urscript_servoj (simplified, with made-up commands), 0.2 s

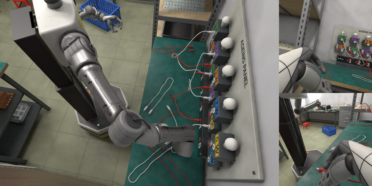R joints 24 91 -63 78 144 -85 -85, 272 -596 890, -58 18 -80, 32 95 -1, 0, tips 18 38 122, 19 60 123, 7 49 67, -11 47 60. L joints -31 21 4 140 83 -48 -7, 360 186 940, 17 -84 -52, -90 8 -42, 11, tips 17 -32 122, 18 -70 124, 7 -47 80, -11 -44 71. Torso joints 795. Base. Camera 142 -787 1868, 15 42 -90, 92 -38 -2
right: servoj([0.4206, 1.5835, -1.0963, 1.3604, 2.5059, -1.4822, -1.4920])
right: rq_move(255)
right: set_thumb([0.018, 0.038, 0.122])
right: set_index([0.019, 0.060, 0.123])
right: set_middle([0.007, 0.049, 0.067])
right: set_ring([-0.011, 0.047, 0.060])
left: servoj([-0.5397, 0.3632, 0.0709, 2.4418, 1.4447, -0.8447, -0.1218])
left: rq_move(228)
left: set_thumb([0.017, -0.032, 0.122])
left: set_index([0.018, -0.070, 0.124])
left: set_middle([0.007, -0.047, 0.080])
left: set_ring([-0.011, -0.044, 0.071])
set_torso([0.795])
set_base([0.000, 0.000, 0.0000])

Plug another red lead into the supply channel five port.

right: servoj([0.4428, 1.6025, -1.0862, 1.4261, 2.4172, -1.4889, -1.5481])
right: rq_move(254)
right: set_thumb([0.019, 0.046, 0.119])
right: set_index([0.021, 0.053, 0.120])
left: set_thumb([0.016, -0.032, 0.122])
left: set_index([0.018, -0.070, 0.123])
set_base([0.000, 0.000, -0.0001])
